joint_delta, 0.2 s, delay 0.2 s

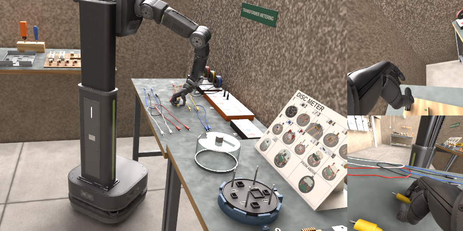R joints 24 71 -92 85 -74 63 71, 98 -411 -2, -47 -24 -85, -46 89 0, 11, tips 14 23 90, 14 56 91, 5 37 62, -8 34 56, -17 33 50. L joints 18 115 -31 135 74 -33 40, 394 347 350, 0 0 -100, -99 17 0, 11, tips 15 -23 91, 14 -56 92, 5 -37 63, -9 -34 55, -18 -33 50. Torso joints 865. Base. Camera -1530 -1152 731, 83 39 -40, 46 -89 8

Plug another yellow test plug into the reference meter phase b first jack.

R499497499496500501500493t500505500i500495500m500500500r500500500l500500500 L501501500501500499501499i500500500m500500499r500500499l500500500 B500500500
